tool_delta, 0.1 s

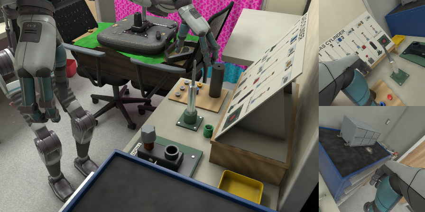R -214 318 416, 0 100 0, -3 0 -100, 54, tips 21 20 153, 30 94 155, 6 95 154. L 119 431 842, 0 100 0, -74 0 67, 119, tips 21 13 152, 30 -130 154, 6 -130 154. Base. Camera 637, -1 62 78, 100 1 0

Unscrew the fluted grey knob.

R513490500501500524498t500501500i500500500m500499500 L500500500500500500500 B500500500
